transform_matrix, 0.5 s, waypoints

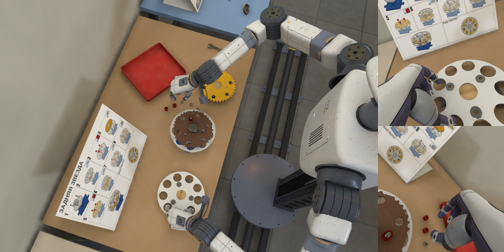R 606 -95 153, 0 0 -100, 96 28 1, 15, tips 15 25 124, 15 68 126, 6 43 74, -10 41 66, -22 39 60. L 472 325 55, 5 -33 -94, -99 -16 0, 48, tips 15 -3 125, 15 -90 126, 6 -43 74, -10 -40 66, -22 -39 60. Base. Camera 446 436 1321, 7 -34 -94, -95 -30 4
right matrix: -0.283 0.959 0.004 0.606 0.959 0.283 0.005 -0.095 0.004 0.005 -1.000 0.153; gripper: 0.015; thumb: 0.015 0.025 0.124; index: 0.015 0.068 0.126; middle: 0.006 0.043 0.074; ring: -0.010 0.041 0.066; little: -0.022 0.039 0.060
left matrix: 0.155 -0.986 0.054 0.472 -0.929 -0.164 -0.332 0.325 0.336 0.001 -0.942 0.055; gripper: 0.048; thumb: 0.015 -0.003 0.125; index: 0.015 -0.090 0.126; middle: 0.006 -0.043 0.074; ring: -0.010 -0.040 0.066; little: -0.022 -0.039 0.060
base: 0.000 0.000 0.000

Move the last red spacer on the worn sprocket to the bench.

right matrix: -0.285 0.959 -0.005 0.539 0.959 0.285 0.003 -0.043 0.005 -0.004 -1.000 0.126; thumb: 0.015 0.026 0.124; middle: 0.006 0.044 0.074; ring: -0.010 0.041 0.065; little: -0.021 0.039 0.060
left matrix: 0.152 -0.987 0.060 0.472 -0.925 -0.163 -0.343 0.326 0.348 -0.004 -0.937 0.055; index: 0.015 -0.091 0.125; middle: 0.006 -0.043 0.073; little: -0.021 -0.039 0.059
